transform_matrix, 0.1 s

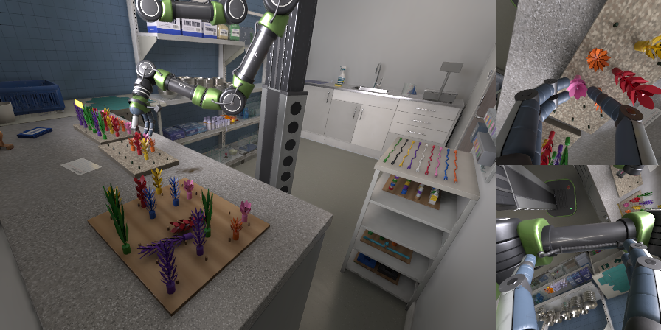R 258 -223 1550, 0 0 -100, 100 0 0, 126, tips 0 -75 146, 12 74 147, -12 74 147. L 551 36 991, 0 -5 -100, 62 78 -4, 25, tips 0 22 146, 12 -21 147, -12 -19 147. Base. Camera 558 1020 1324, -40 -80 -45, -91 41 6
right matrix: 0.000 1.000 -0.002 0.258 1.000 0.000 0.000 -0.223 0.000 -0.002 -1.000 1.550; gripper: 0.126; thumb: 0.000 -0.075 0.146; index: 0.012 0.074 0.147; middle: -0.012 0.074 0.147
left matrix: -0.782 0.624 0.004 0.551 0.623 0.781 -0.050 0.036 -0.034 -0.036 -0.999 0.991; gripper: 0.025; thumb: 0.000 0.022 0.146; index: 0.012 -0.021 0.147; middle: -0.012 -0.019 0.147
base: 0.000 0.000 0.000

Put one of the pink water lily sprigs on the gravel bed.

right matrix: 0.000 1.000 -0.001 0.258 1.000 0.000 0.000 -0.223 0.000 -0.001 -1.000 1.550
left matrix: -0.782 0.623 0.002 0.552 0.623 0.781 -0.046 0.036 -0.030 -0.034 -0.999 1.005; gripper: 0.028; thumb: 0.000 0.021 0.145; index: 0.012 -0.020 0.146; middle: -0.012 -0.019 0.146
